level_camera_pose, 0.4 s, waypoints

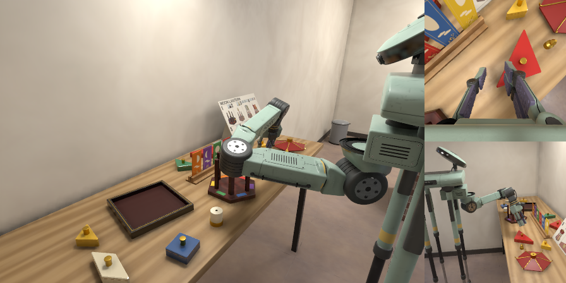R 251 419 1081, -7 87 48, 99 0 15, 36. Base. Camera 517, 0 34 94, 100 0 0
R563605520493587548599500515036 B500500500

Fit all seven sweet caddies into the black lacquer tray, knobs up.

R580606527471587539581501558036
